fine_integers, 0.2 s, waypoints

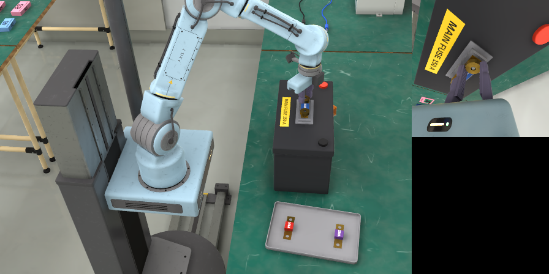R 495 195 227, 0 0 -100, 61 80 0, 25. Base. Camera 491 -1080 1222, -19 72 -67, 98 17 -9
49521,19500,22749,-10024,-29717,-19,2475,0,0,0

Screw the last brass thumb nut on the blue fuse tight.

49960,19046,22649,-16795,-26474,96,0,-1,8,2
